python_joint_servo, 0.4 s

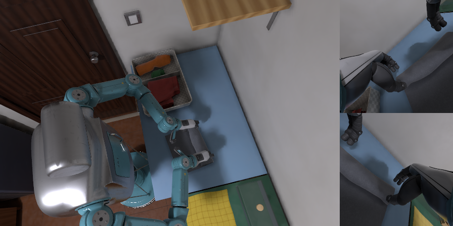R joints 57 31 -84 99 11 -70 81, 517 -108 886, 14 0 -99, 99 0 14, 46, tips 15 16 124, 21 78 125, 4 77 125. L joints 57 25 -84 97 11 -74 82, 511 73 885, 13 1 -99, -99 0 -13, 46, tips 15 -16 124, 21 -77 125, 4 -77 125. Torso joints 382. Base. Camera 363 -256 2044, 5 37 -93, 95 -32 -7
right.servo_j([0.989, 0.534, -1.459, 1.728, 0.196, -1.218, 1.406])
right.gripper.move(0.046)
right.move_thumb(0.015, 0.016, 0.124)
right.move_index(0.021, 0.078, 0.125)
right.move_middle(0.004, 0.077, 0.125)
left.servo_j([0.993, 0.432, -1.472, 1.691, 0.187, -1.285, 1.424])
left.gripper.move(0.046)
left.move_thumb(0.015, -0.016, 0.124)
left.move_index(0.021, -0.077, 0.125)
left.move_middle(0.004, -0.077, 0.125)
torso.move(0.382)
base.move(0.000, 0.000, 0.000)

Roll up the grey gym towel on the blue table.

right.servo_j([1.109, 0.450, -1.431, 1.495, 0.607, -1.196, 1.172])
left.servo_j([1.082, 0.348, -1.396, 1.454, 0.568, -1.263, 1.182])
